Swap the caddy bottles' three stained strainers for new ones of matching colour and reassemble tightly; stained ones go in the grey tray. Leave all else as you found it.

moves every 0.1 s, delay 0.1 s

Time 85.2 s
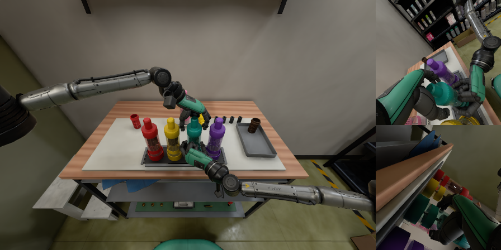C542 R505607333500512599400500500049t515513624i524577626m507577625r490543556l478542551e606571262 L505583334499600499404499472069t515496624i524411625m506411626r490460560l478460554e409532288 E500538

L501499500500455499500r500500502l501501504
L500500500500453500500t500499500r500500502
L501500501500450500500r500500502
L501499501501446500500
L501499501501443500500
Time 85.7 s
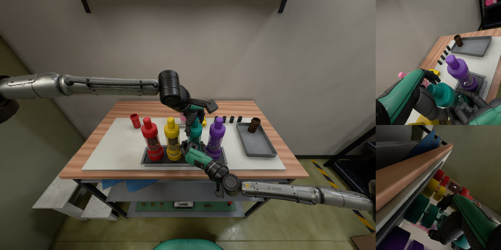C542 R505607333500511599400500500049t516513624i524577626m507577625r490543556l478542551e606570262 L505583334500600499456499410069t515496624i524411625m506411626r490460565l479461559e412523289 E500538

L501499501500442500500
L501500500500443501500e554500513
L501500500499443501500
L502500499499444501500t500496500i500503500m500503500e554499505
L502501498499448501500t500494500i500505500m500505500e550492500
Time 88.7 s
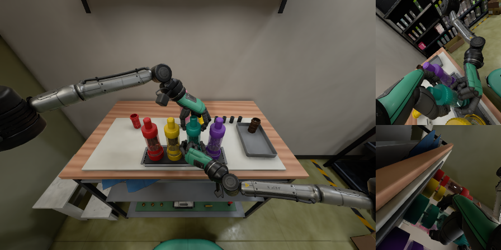C542 R505607333500512599400500500049t514513624i524577626m507578626r490543556l478542551e606570263 L505583334500600500400500510054t520490625i525422625m506421625r490460560l479460553e414537291 E500538

L500500500499547500500t497493500i498503500m500501500r500499504
Rt508543487m498475491 L500500499500532500500t500497500i500502500m500501500r500500502
L499500499500515500500t502501500i501501500m500501500r500500498l500500499
Lt502503500i501500500m500499500e503495501
L499500500500500501500t502504500i501499500m500498500
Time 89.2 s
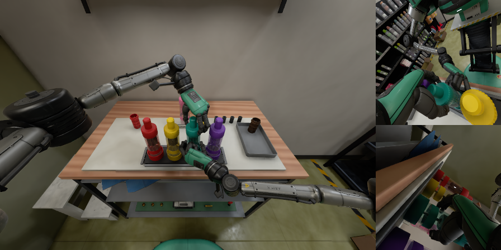C542 R504607332500512599400500500049t514513624i524577626m506578626r490543556l478542551e605570263 L505583334501600500429501570055t518489625i524419625m506420625r490460562l478460555e431540296 E500538

L499500501t501504500i500498500m500497500l500500499
Lt501505500i500497500m500496500
Lt498504500i500493500m500492500r500500502l500500502
Lt497502500i499493500m501493500l501500504
L500499500500499500500t496500500m501494500
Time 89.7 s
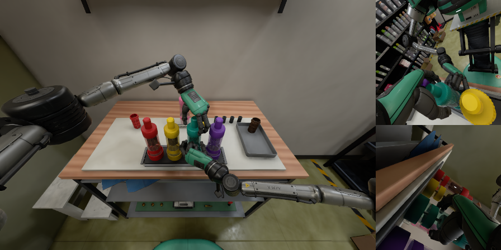C542 R505607333500512599400500500049t516513624i524577626m505577625r490543556l478542551e606570263 L505583334500600500429500570069t519496625i525412626m506412625r490460561l478461554e431539296 E500538

L500499500500487500500i499500500m500499500r500500502l501500504
L501500500500471500500m500501500r500500502l500500502
L500501500500456500500m500502500r500500502l500500502
L500500500500448500500r500500502e455493485
Rt504544486m500477491 L500500500500446499500m500501500
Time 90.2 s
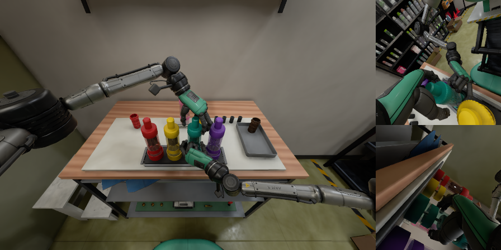C542 R505607333500512599400500500049t516513624i524577626m505577625r490543556l478542551e606570263 L505583334499600500408499540070t515496625i524411625m506410625r490460564l479461559e421539293 E500538

L501499500501449499500
L501501499501452499500
L502500500500453499500e490474493
L502500500500453499500e499481498
L501499500500453500500
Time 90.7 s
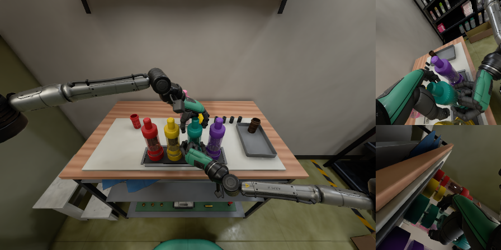C542 R505607333500512599400500500049t516513624i524577626m506577625r490543556l478542551e606570263 L505584334500600500416500446070t515495625i524411625m506411625r490460565l479461559e407529287 E500538

L501500500500451500500
L501499502500448500500
L501500501500445500500
L501500501500443501500e546494516
L501499501500442501500
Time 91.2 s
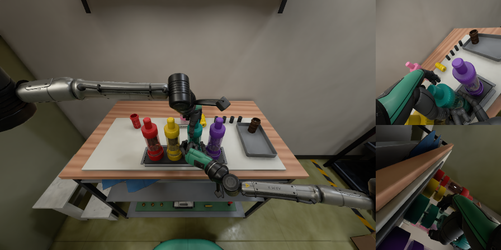C542 R505607333500512599400500500049t515513624i524577626m506577625r490543556l478542551e606570263 L506583334501600499482500402070t515495625i524411625m506411625r490460565l479461559e416526291 E500538

L501499500500442501500e555501512
L501500499500442501500e556500508
L501500499499446501500t500501500i500505500m500505500e552489502
Rt503544487 L501501499499451501500e548481497
L501498500500464501500m500505500
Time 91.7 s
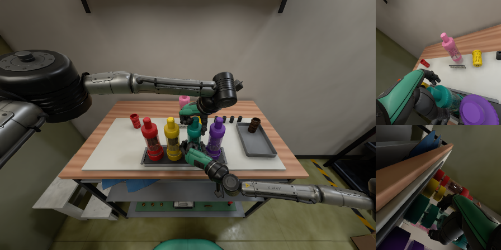C542 R505607333500512599400500500049t515513624i524577626m506577625r490543556l478542551e606570263 L506584335501600500574499433069t515496625i524412626m506412625r490460565l479461559e442523296 E500538

L501499499500482501500i500505500m500505500
L500500499499496500500i500505500m500505500
Li500505500m500505500e500496499
Li500505500m500505500
L501499500500501500500i500505500m500502500
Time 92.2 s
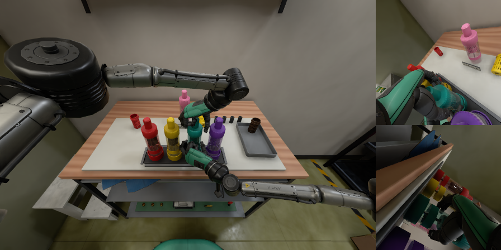C542 R505607333500512599400500500049t515513624i524577626m506576625r490543556l478542551e606570263 L506584335500600500592500460061t515497625i524421626m506420625r490460566l479461559e451520295 E500538

L501500500500513500500i500505500m500499500
L500500500500535500500i500505500m500499500
L499500499500538500500t500499500i500501500m500501500
Rt502545486 L499500498500522500500t500488500i499505499m500507499r500500499l500500499
L500500499t501473498i499512497m499514496r500500497l500500497
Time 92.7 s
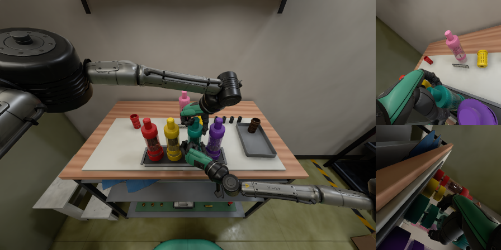C542 R505607333500512599400500500049t515512624i524577626m506576625r490543556l478542551e606570263 L506584335500600500571500430059t515497625i524425626m506420626r490460566l479461559e443518295 E500538

Lt503459492i498519495m499519494
Lt503458490i498521494m499520493r500500497
L500500500500512500500t503456488i497524493m500523492r500500497l501499498e491494498
L499500500500534500500t502456488m500524492l501499498
L498499499500538500500r500500497l501499498
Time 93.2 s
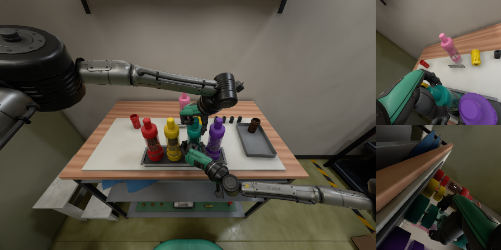C542 R505607333500512599400500500049t515513624i524577626m506577625r490543556l478542551e605570263 L506584335501600500563500422050t517491625i524427625m506424625r490460562l479460556e440517294 E500538

L498499499500522500500r500500497l500500498
hold
Lt500455488m499522493r500500497l500500498
L501500499
L499500499500512501500
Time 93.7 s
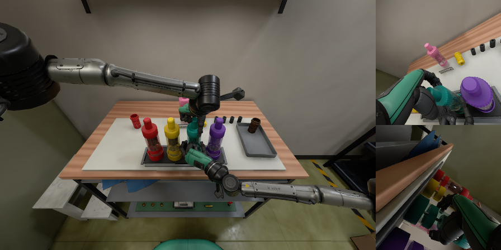C542 R505607333500512599400500500049t514513624i524577626m506577625r490543556l478542551e605570263 L506584334501600500532499405050t517491625i523428625m506425625r490460558l479460553e431515293 E500538

L499500499500534501500t499455488m499522492r500499499l500499498e471498493
L498500499500538500500
L498500499501523500500
Lt498455488r500499499
hold
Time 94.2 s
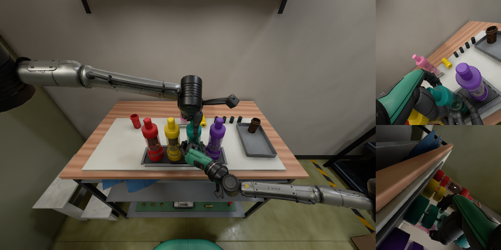C542 R505607333500512599400500500049t513513624i524577626m506577625r490543556l478542551e606570263 L507584334501600500493500400050t518491625i523428625m506425625r490459557l478459551e422516291 E500538

hold
L498500500499522501500t497455488m500522492r500499499
Rt505544487 L497500499499542501500e470507490
L497500500501534500500
L498500500501514500500
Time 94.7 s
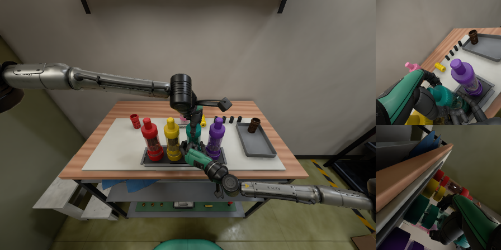C542 R504607332500512599400500500049t513513624i524577626m506577625r490543556l478542551e605570263 L506583334500600499464499407050t518491625i523428625m506425625r490458556l478459551e415517289 E500538

hold
Lt496455487r499499499
L499501500500503501500
Rt507544487 L498501499500518501500e493498496
L498501499499534500500t495455487
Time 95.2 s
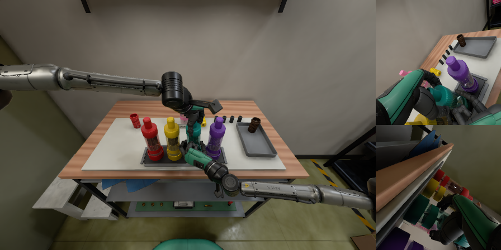C542 R504607332500512599400500500049t513513624i524577626m506577625r490543556l478542551e605570263 L506583334501600500452500412050t517491625i523427625m506425625r490457556l478459551e412518288 E500538

L498500500500535500500e488505495
L498501500500520500500
Lt493456488
hold
hold
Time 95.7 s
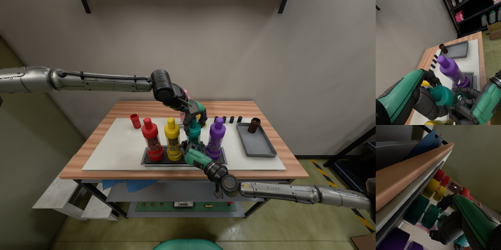C542 R505607333501511599400500501049t513514624i524577626m506578625r490543556l478542551e605570263 L506583334501600500423501437050t518491625i523427625m505425625r489457556l478459551e409519286 E500538

Rt508543487i497475493m500476491 L498501500500516501500t492456487i499524493
L498501499500529501500
L498501500500524500500t490456487
Lt486457488i498525493
hold
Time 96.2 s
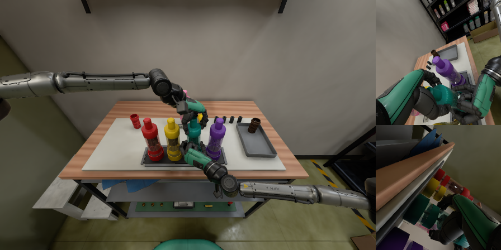C542 R505607333502511599400501502048t515513624i524576626m507577626r490544557l478542551e605571263 L506584334501600500409501458049t523490624i524426625m504426625r489457556l478459551e408524286 E500538

Lt483457487
Rt504534492i498482496m499482494 Lt489465492i499520495m502517494
Rt501512499i499494499m500494498r500500499 Lt494489499i500507499m501506499
Rt500499500i500501500m500501500r500500501 Lt500501500i500499500m500499500
Rt500499500i500501500m500501500r500499500 Lt499501500
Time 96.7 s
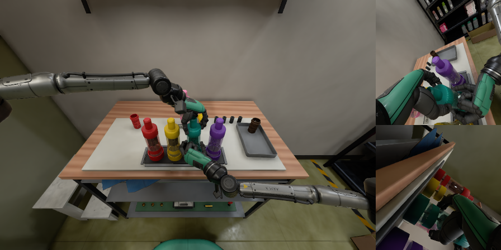C542 R505607333502511599400501502050t515513624i524577626m507577626r490544556l478542551e605571263 L506584334501600500409501458050t525490624i524425626m505425626r489457556l478459551e408524286 E500538

Rt500498500i500501500m500501500r500499500 Lt498502500i500499500m500498500
Rt500498500i500502500m500502500r500500499 Lt499502500i500499500m500498500
Rt501495500i500505500m500505500r500500501l500499501 Lt498504500i500495500m500495500r500501501l500501501
Rt501492499i500511499m499510499r500499502 Lt495506500i499489500m501489500l501503503
Rt500492500i500511500m499510499r500496505l500499504 Lt494505500i499486499m501488499r500502506l500502505
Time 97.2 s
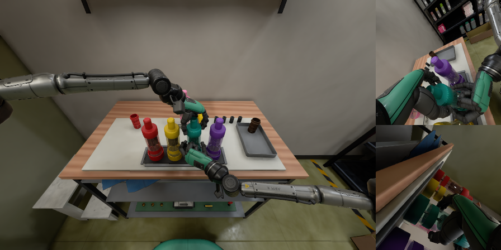C542 R505607333500511599400500500059t515508624i524582626m507582626r490543557l478541551e605570263 L505584334501600500408501460060t523494624i524419626m504419626r489458556l478459551e408524287 E500538

Rt500496500i500507500r500499504 L500499500t494502500i500492499m501493499r500501504
Rr500497504l501499506 Lt496499500i500498500m501498500r500501507l500500503
Rm500503500r500498503 Li500502500l501499503
R500500498r500499504l501499504 L500499500500501500500r500501504l501499503
R500500489r500501504 L500495499500503500500t499499500i500501500r500500502l501500502
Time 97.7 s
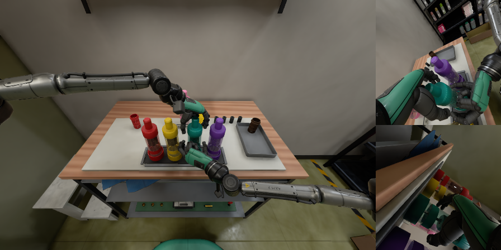C542 R505607333500512599400500500074t515502624i524591626m506591625r490539564l479539558e606570263 L505584334501600500408501461070t516496624i523411625m506411625r490460565l478460558e408524287 E500538

R499500478r500501502 L500490499500507500500l500500502
R495500467 L499485499500511500500
R487500463m500499500 L499481498500515500500l500500501
R470500473e481517509 L499477498500517500500
R456500489e466521521 L499476499499519500500
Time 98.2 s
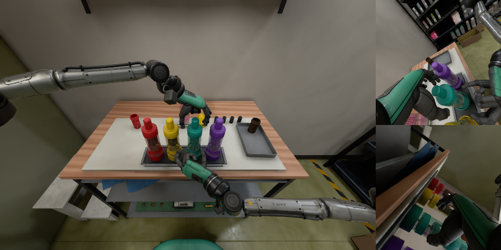C542 R501607319500512599400500500074t515502624i524591626m506592625r490540566l479539559e606573260 L505577333500600500403501477070t515496624i523411625m506411625r490460566l478461559e408525287 E500538

R455500503 L498476500499520500500
R464500510499500500500 L497477500500520500500
R479499513 L494480498500519500500e509496504
R491499512 L491483498500519500500
R498499508 L486488499500519500500
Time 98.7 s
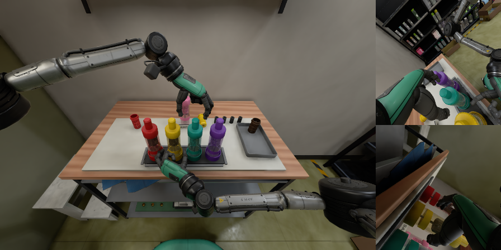C542 R483608322500512599400500500074t515502624i524591626m506591625r490540566l479539559e590581269 L503565333500600500401500516070t515496624i523411625m506411625r490460566l478461559e413525289 E500538

L482493499500520500500
L478497500500520500500
L476499500500519501500
L475500500500519501500
L476502500500519500500
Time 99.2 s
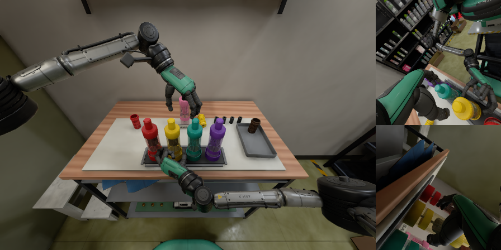C542 R483608323500512599400500500074t515502624i524591626m506591625r490540566l479539559e590580269 L493563332500600500411500546070t515496624i523411625m506411625r490460566l478461559e413527290 E500538

L479508500500517500500
L482515500500515501500e501503501
L488523500500509501500
L494528500
L498525500
